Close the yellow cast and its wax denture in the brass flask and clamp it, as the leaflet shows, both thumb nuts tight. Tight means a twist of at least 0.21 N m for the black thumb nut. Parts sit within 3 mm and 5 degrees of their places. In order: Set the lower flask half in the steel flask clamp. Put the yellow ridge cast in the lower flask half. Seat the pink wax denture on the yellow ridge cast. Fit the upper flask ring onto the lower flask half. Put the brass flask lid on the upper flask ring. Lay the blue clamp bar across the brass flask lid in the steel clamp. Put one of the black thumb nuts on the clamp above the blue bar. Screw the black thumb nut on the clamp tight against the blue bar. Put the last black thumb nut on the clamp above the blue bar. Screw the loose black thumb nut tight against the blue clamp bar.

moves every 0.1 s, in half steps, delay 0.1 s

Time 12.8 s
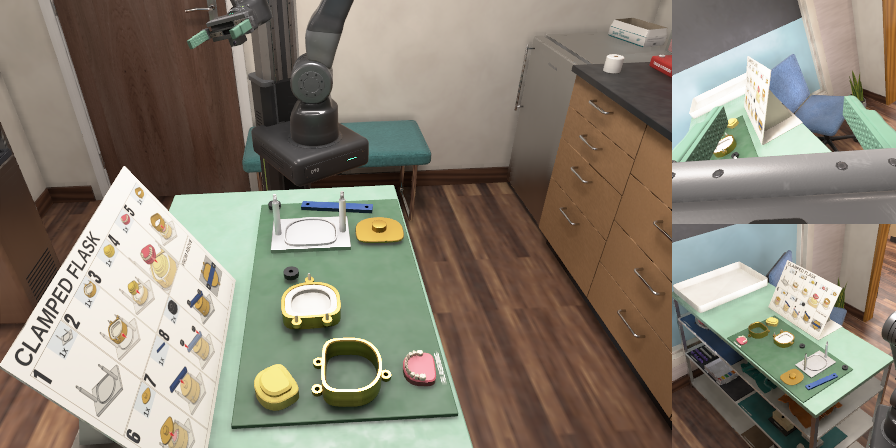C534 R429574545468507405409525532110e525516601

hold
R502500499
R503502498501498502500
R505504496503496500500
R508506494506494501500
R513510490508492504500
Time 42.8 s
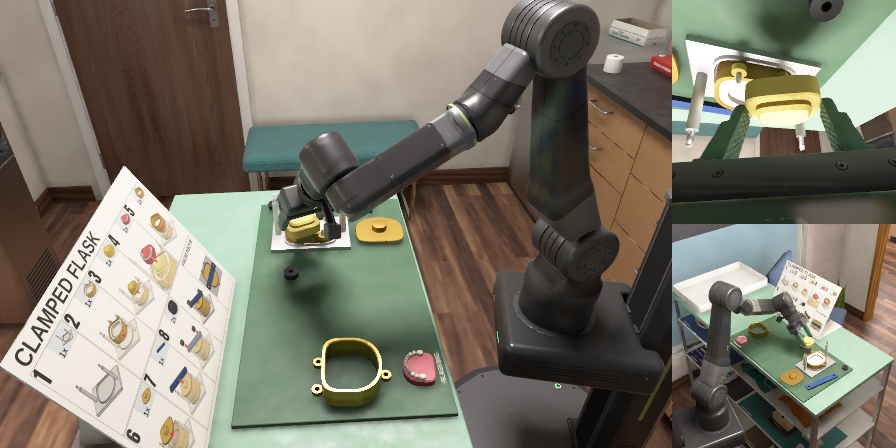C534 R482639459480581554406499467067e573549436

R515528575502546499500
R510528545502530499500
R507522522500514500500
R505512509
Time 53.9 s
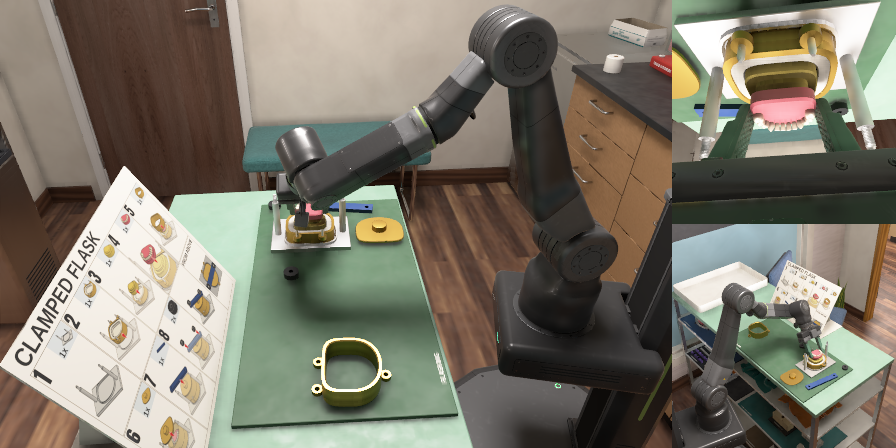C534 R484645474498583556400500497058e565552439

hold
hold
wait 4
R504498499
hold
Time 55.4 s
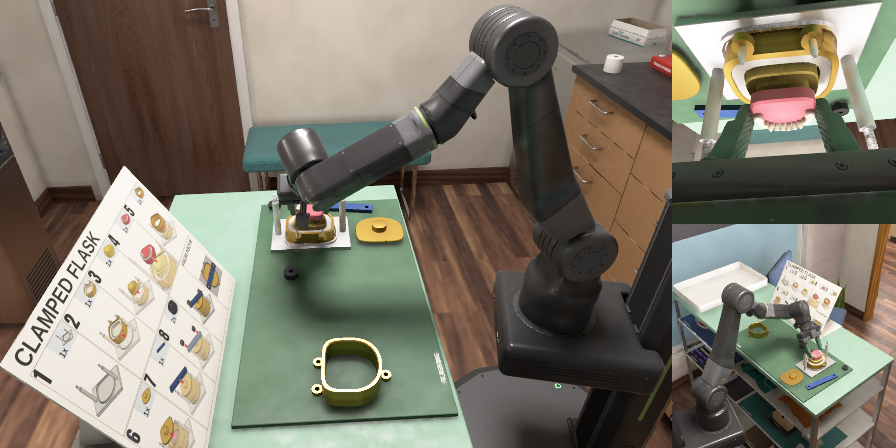C534 R485646474498583556400500497058e565552439

R503512500500498500500
R503512500
R503508500
R503504500
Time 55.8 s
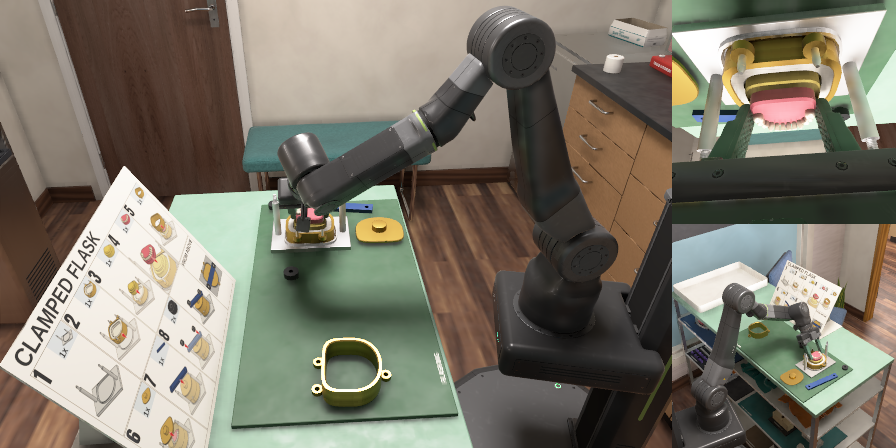C534 R485648474498583556400500496058e565553439

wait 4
R503502500499500498510
hold
hold
hold
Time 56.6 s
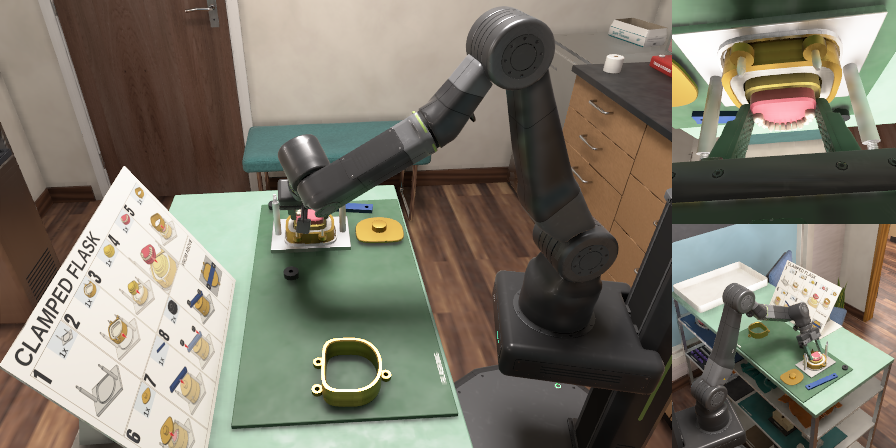C534 R485648474498583556400500496063e564553439

hold
hold
R502492499
R502482493498498501500
R504474476496490501500
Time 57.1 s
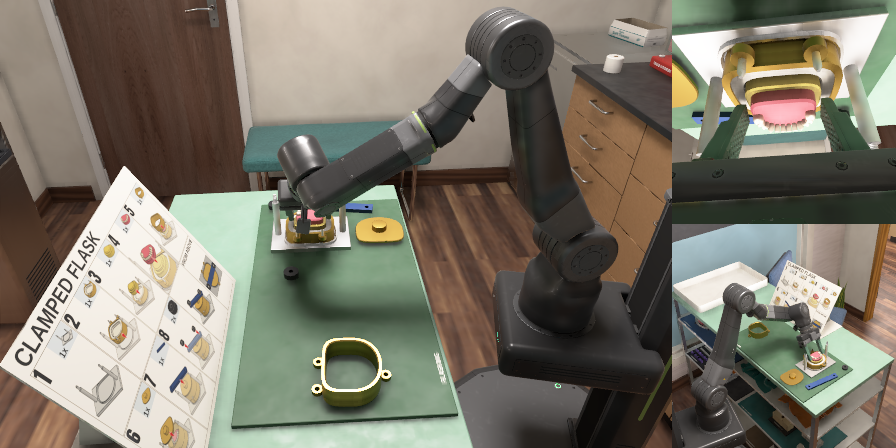C534 R484648473498583555400500496068e565552439

R506468452492480499500
R508470423488466497540
R511478397482454496540
R513486383481448495540
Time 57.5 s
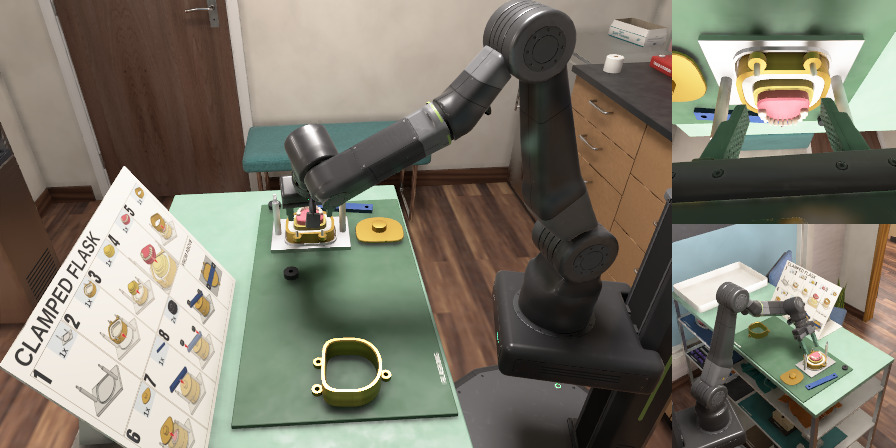C534 R486642460489587548403500476068e575548436

R514494378479444493537
R517500375479444489500
R518500374482444486500
R518500374483442485500
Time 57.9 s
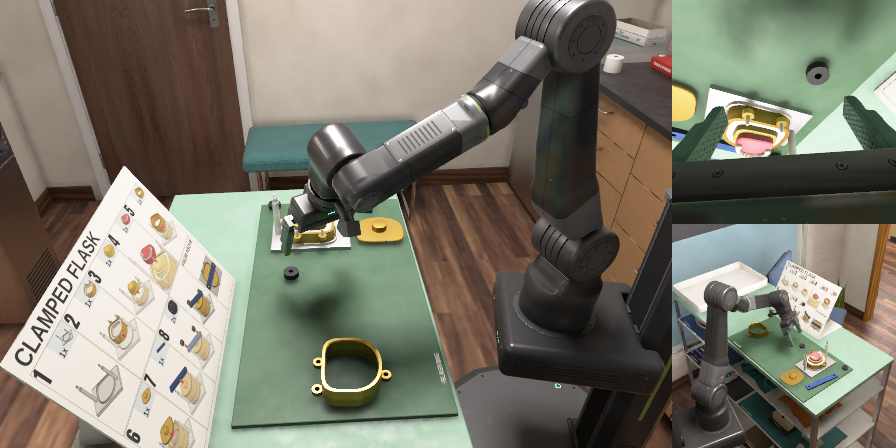C534 R490641430479595525424500434110e583546433

R520500376484442482500
R521500377485444481500
R521498377487444480500
R522496379490444480500
